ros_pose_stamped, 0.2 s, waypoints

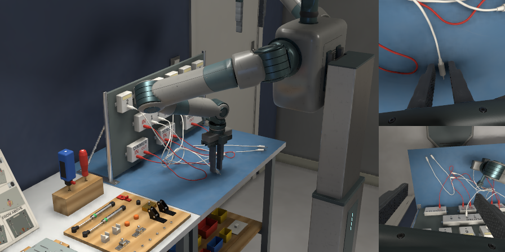R 342 -106 1467, 1 0 -100, 18 98 0, 128. L 356 118 923, 2 0 -100, -24 -97 0, 26. Base. Camera -656 1761 1909, 53 -76 -38, -82 -57 -1
right_pose: {position: {x: 0.3415, y: -0.1056, z: 1.4668}, orientation: {x: 0.090, y: 0.996, z: 0.001, w: 0.006}}
right_gripper: {position: 0.1280}
left_pose: {position: {x: 0.3559, y: 0.1182, z: 0.9231}, orientation: {x: 0.993, y: -0.120, z: 0.009, w: 0.001}}
left_gripper: {position: 0.0257}
base: {forward: 0.0000, left: 0.0000, turn_left: 0.000}

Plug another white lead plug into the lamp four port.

right_pose: {position: {x: 0.3419, y: -0.1060, z: 1.4667}, orientation: {x: 0.090, y: 0.996, z: 0.001, w: 0.007}}
left_pose: {position: {x: 0.3558, y: 0.1185, z: 0.9193}, orientation: {x: 0.992, y: -0.123, z: 0.015, w: 0.001}}
